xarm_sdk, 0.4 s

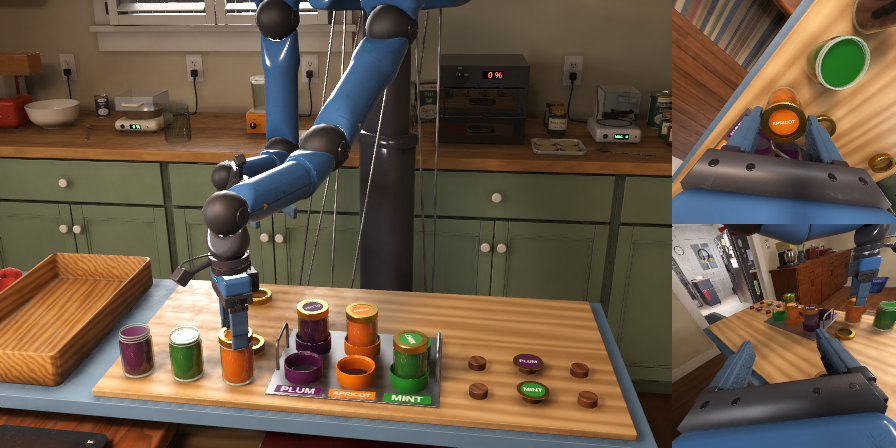R 383 157 184, 8 98 -17, 100 -8 0, 86. L 665 422 108, 0 0 -100, -30 -95 0, 59. Base. Camera 1239 1387 731, -60 -71 -36, -76 65 -2
right.set_servo_cartesian([382.7, 156.5, 184.4, 178.7, -80.3, 86.7])
right.set_gripper_position(777)
left.set_servo_cartesian([664.8, 422.2, 108.2, -179.8, -0.2, -17.7])
left.set_gripper_position(536)
base.move(0.0, 0.0, 0.0)

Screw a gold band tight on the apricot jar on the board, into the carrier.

right.set_servo_cartesian([383.2, 157.1, 184.1, 178.9, -80.3, 86.5])
left.set_servo_cartesian([664.0, 422.5, 104.6, -179.8, 0.0, -57.5])
left.set_gripper_position(450)
base.move(0.0, 0.2, 0.0)
